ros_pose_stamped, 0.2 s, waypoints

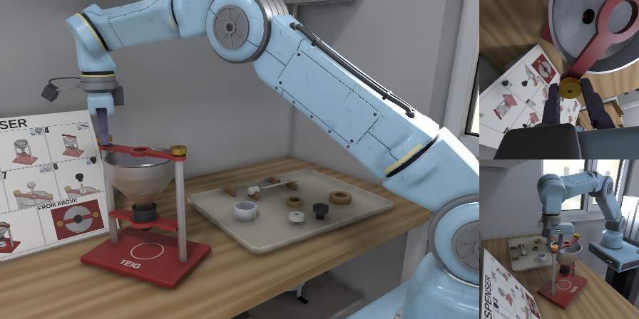R 656 273 251, 0 0 -100, -96 29 0, 28. Base. Camera -119 508 441, 77 -57 -30, -59 -81 1
pose: {position: {x: 0.6564, y: 0.2732, z: 0.2509}, orientation: {x: -0.595, y: 0.804, z: 0.001, w: 0.001}}
gripper: {position: 0.0283}
base: {forward: 0.0000, left: 0.0000, turn_left: 0.000}

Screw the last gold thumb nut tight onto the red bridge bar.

pose: {position: {x: 0.6531, y: 0.2670, z: 0.2499}, orientation: {x: -0.402, y: 0.915, z: 0.001, w: 0.001}}
gripper: {position: 0.0004}
base: {forward: 0.0000, left: 0.0001, turn_left: 0.000}
